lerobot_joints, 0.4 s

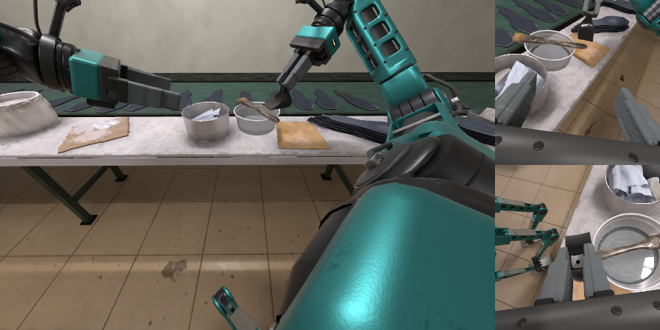R joints 19 81 22 86 123 -113 124, 347 -448 159, 20 65 -74, 95 -30 0, 17. L joints 86 3 -65 68 -56 63 -48, 443 -194 171, -28 -88 -39, -95 30 0, 94. Torso joints 13. Camera 99 -61 276, 53 -54 -65, -71 -70 0
{"right_j1.pos": 18.7, "right_j2.pos": 81.3, "right_j3.pos": 21.9, "right_j4.pos": 86.3, "right_j5.pos": 122.8, "right_j6.pos": -112.9, "right_j7.pos": 123.7, "right_grip.pos": 19, "left_j1.pos": 86.4, "left_j2.pos": 3.0, "left_j3.pos": -65.1, "left_j4.pos": 68.3, "left_j5.pos": -55.6, "left_j6.pos": 62.7, "left_j7.pos": -48.4, "left_grip.pos": 100, "t1.pos": 12.5}

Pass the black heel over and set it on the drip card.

{"right_j1.pos": 4.6, "right_j2.pos": 83.0, "right_j3.pos": 34.6, "right_j4.pos": 82.4, "right_j5.pos": 122.8, "right_j6.pos": -115.3, "right_j7.pos": 118.5, "right_grip.pos": 0, "left_j1.pos": 86.3, "left_j2.pos": 3.0, "left_j3.pos": -65.2, "left_j4.pos": 68.3, "left_j5.pos": -55.6, "left_j6.pos": 62.7, "left_j7.pos": -48.5, "left_grip.pos": 100, "t1.pos": 13.6}
